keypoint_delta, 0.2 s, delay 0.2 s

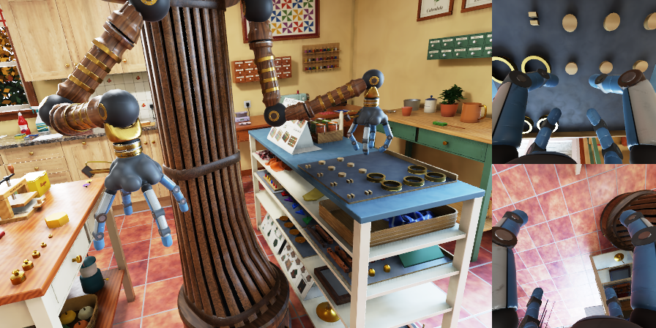R -281 351 632, 0 100 0, 73 0 68, 195, tips 0 -110 179, 109 0 179, 0 109 179, -109 0 179. L 499 387 1208, 0 100 1, -84 0 54, 78, tips 0 49 179, 49 0 179, 0 -49 179, -49 0 179. Base. Camera 505, -3 33 94, 100 9 0

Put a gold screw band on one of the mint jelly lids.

R500500500499500500499500500m500500500 L495519409503499496497499503i500500500m500500500r500500500 B500500500
